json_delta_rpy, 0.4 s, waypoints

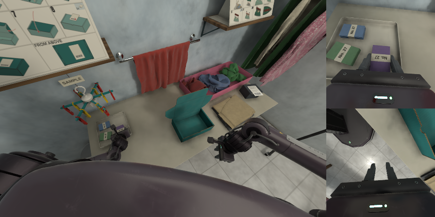R 313 -257 126, 0 1 -100, 100 -3 0, 30. L 386 367 22, 60 44 -67, 60 -80 0, 52. Base. Head 10 55. Camera 124 12 762, 56 10 -82, 17 -99 0

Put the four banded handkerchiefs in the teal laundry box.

{"right": {"position": {"x": -0.2, "y": 0.5, "z": 0.4}}, "left": {"position": {"x": -8.2, "y": 24.1, "z": 21.9}, "rotation": {"roll": 0.2, "pitch": 0.1, "yaw": -15.5}, "grip": 0.43}, "base": {"forward": 0.0, "left": -0.1, "turn_left": 0.0}, "head": {"pan": -0.1, "tilt": 0.0}}
